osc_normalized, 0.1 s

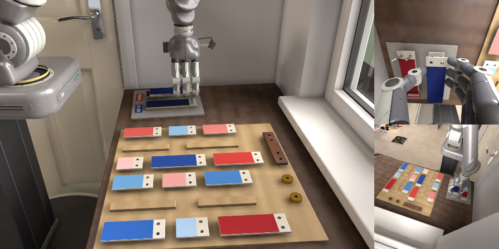R 489 180 81, 0 -1 -100, 12 -99 1, 46, tips 0 -36 175, 30 33 178, 0 33 178, -30 34 178. Camera 549 -877 548, -5 86 -50, 100 4 -2

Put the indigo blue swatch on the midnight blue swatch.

[-0.004, -0.003, -0.011, 0.000, 0.000, 0.000, 0.58, 0.000, 0.000, 0.000, 0.000, 0.000, 0.000, 0.000, 0.000, 0.000, 0.000, 0.000, 0.000]
